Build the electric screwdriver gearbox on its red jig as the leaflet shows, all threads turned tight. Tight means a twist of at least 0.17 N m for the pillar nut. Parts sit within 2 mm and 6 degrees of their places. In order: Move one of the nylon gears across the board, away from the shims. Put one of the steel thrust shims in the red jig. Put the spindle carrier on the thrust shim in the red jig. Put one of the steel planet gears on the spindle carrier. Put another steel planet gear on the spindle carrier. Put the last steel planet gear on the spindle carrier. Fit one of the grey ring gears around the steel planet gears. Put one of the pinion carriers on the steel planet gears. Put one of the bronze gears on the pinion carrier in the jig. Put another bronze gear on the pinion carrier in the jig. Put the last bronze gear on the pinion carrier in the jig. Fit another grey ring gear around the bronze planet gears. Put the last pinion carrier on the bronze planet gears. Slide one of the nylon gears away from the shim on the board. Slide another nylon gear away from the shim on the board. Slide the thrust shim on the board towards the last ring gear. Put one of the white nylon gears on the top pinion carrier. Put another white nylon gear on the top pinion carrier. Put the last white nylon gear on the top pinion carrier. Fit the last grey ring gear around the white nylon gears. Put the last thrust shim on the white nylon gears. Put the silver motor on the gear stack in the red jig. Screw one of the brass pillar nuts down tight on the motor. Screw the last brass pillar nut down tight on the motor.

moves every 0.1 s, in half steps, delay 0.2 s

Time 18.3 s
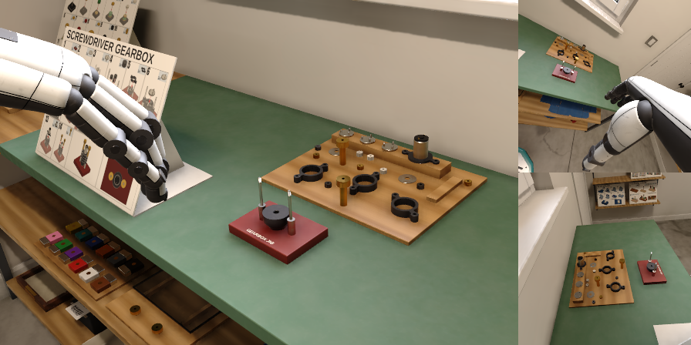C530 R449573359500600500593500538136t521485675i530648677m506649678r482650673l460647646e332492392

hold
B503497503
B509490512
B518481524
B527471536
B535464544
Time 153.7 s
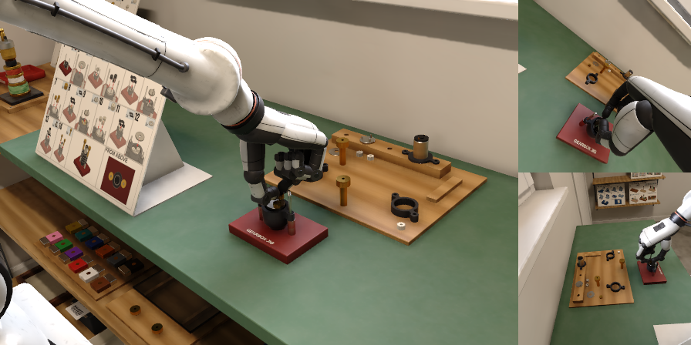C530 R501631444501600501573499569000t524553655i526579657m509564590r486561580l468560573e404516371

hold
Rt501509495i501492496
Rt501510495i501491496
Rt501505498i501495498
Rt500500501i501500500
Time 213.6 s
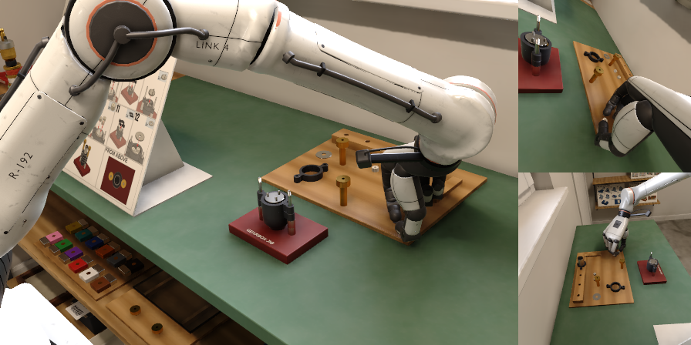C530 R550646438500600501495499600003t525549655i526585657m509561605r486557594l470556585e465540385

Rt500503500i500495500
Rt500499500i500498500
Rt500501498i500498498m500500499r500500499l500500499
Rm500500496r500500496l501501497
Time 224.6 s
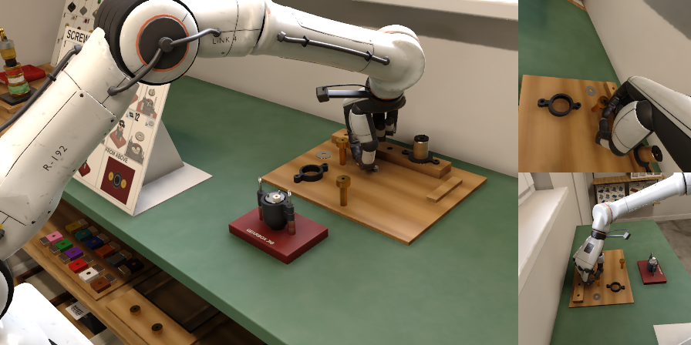C530 R542645493500600501495499600000t524552655i526579657m509562598r486557588l470557579e465550408

hold
hold
hold
R498474499
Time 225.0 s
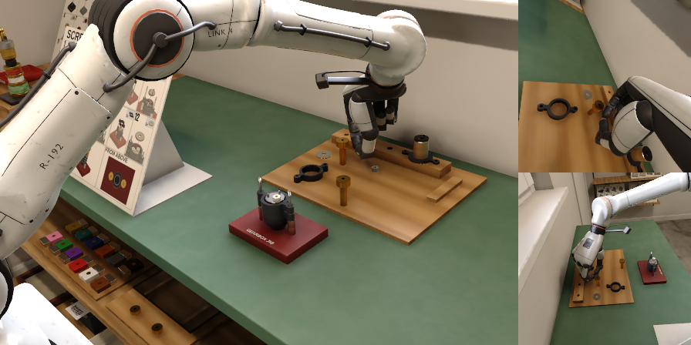C530 R542639493500600501495499600000t525552655i526579657m509562598r486558587l470557578e464549408

R495450496500502500500t500504498i500497498m500501498r500501498l500500499
R488426486500508500500i501496498m500501497r500501497l500501498
R476420472500514500500m500501496l500501497
R463426456500522500500r500501497
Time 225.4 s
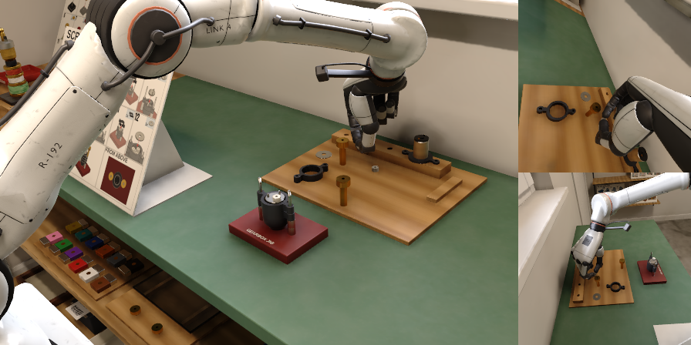C530 R542634493500600501495499600000t524552655i526579657m509562597r486558587l469557578e463547407

R452448443500530500500t501505498m500500497l501500498
R445472436499534502500t501506497i501495497m500500497r500501497l501501498
R444488434499534502500t501507497i501494497m500501497r500501497l500501498
R445496433497534500500r500502498l500501498
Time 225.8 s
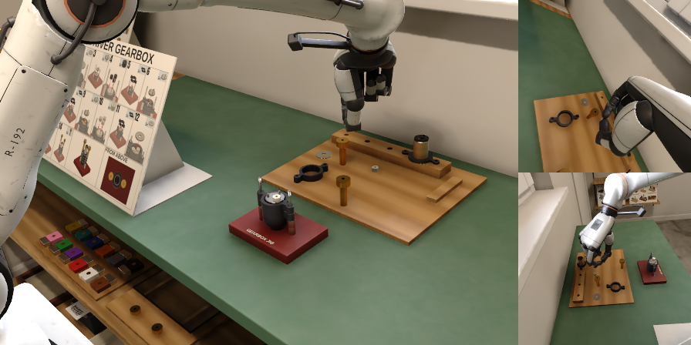C530 R535619484501600502512498599000t524552655i526579657m510563593r486559583l469558575e449532398

R445496433497534500500t502508496i501493497m500501498r499502498
R445496436497534500500
R444496434497534500500t502509496i501492496
R444496434497532500500
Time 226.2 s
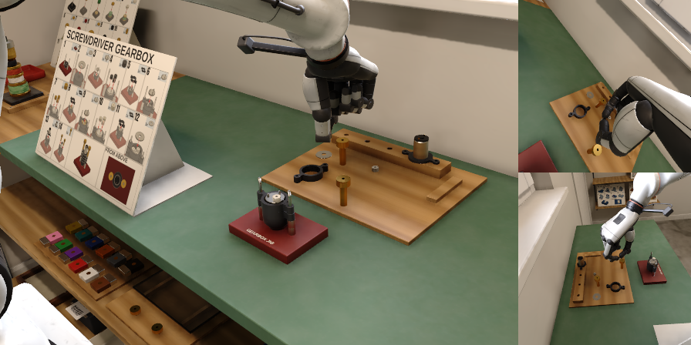C530 R523618470500600502538498593000t524552655i526579657m510564590r486561580l469559573e431521387

R445496436497532500500
R445500436497534500500
R450506439496532499500
R458516449496526502500
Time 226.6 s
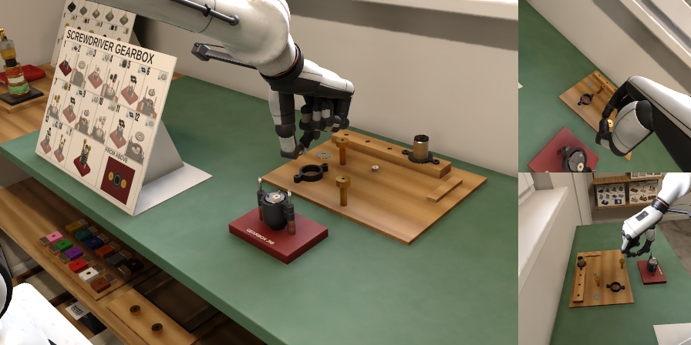C530 R511618456501600503560497580000t524552655i526579657m510564589r485561580l469559572e412516376

R470526463496518502500
R484536478496510502500
R495538494
R500526500t501508496i501494497
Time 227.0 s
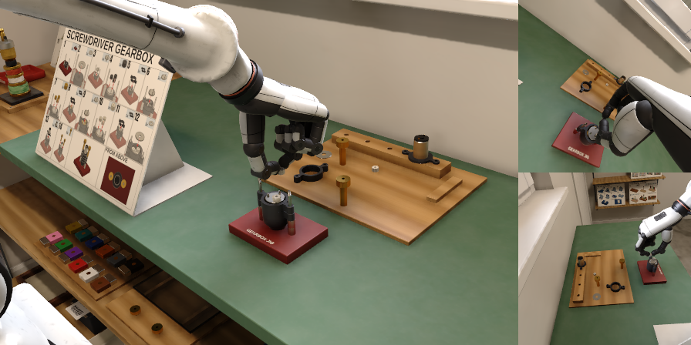C530 R501621445501600502575498566000t524552655i526579657m510564589r485561580l469559572e400516368

Rt502505497i501496498
Rm500499501
Rm500499502r500500501l501499501
Rt501505498m500499503r500499502l501499502
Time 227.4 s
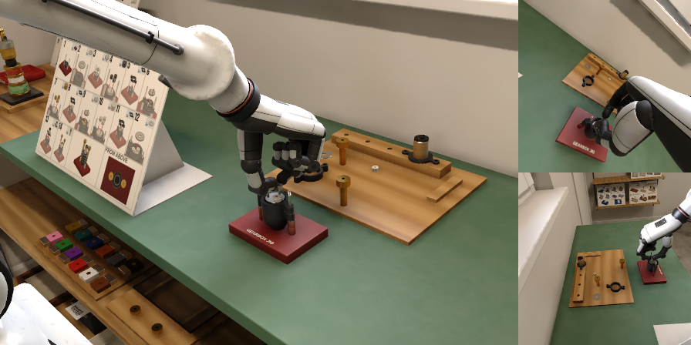C530 R501627444500600501576499565000t524552655i526579657m510564589r485561580l469559572e402516369

R501500498t500508497i501493497m500500501r500500501l501499501
R504502498m500500499r500501499
R503504500t501508496i501493496l500501499
R501506498m500501498l500501499
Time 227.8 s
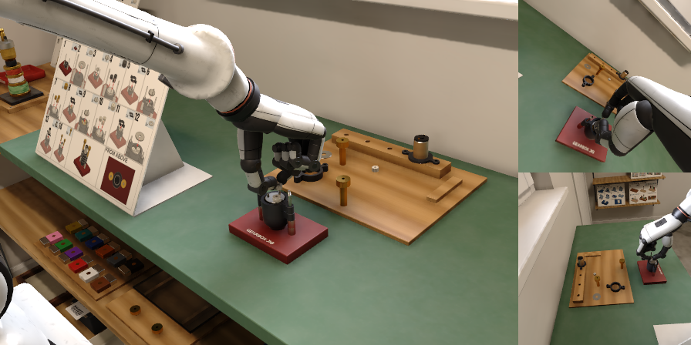C530 R501626444500600501576499565000t525552655i526579657m510563591r485560581l469558574e402516369

hold
hold
hold
hold
